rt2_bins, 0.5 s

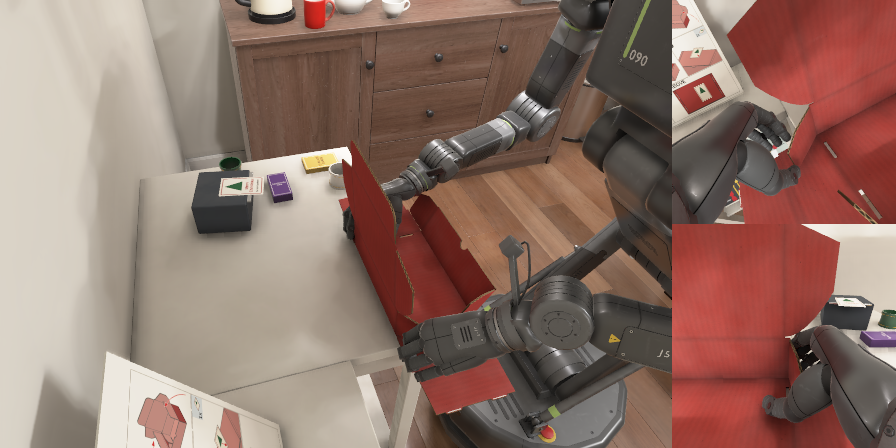R 495 -87 807, 45 56 -70, 89 -29 34, 55, tips 18 13 124, 21 86 126, 4 80 125, -12 78 121, -27 80 109. L 491 179 820, 6 -35 -94, -99 9 -9, 35, tips 15 -22 124, 21 -71 125, 4 -72 125, -12 -72 122, -28 -73 109. Base. Camera 736 518 1444, -20 -71 -68, -96 27 0

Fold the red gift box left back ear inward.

0 128 128 128 128 128 128 104 128 128 128 128 128 128 128 128 128 128 128 128 128 128 128 109 110 126 129 133 128 196 128 124 128 128 131 128 128 133 129 128 133 128 128 133 128 128 128 128
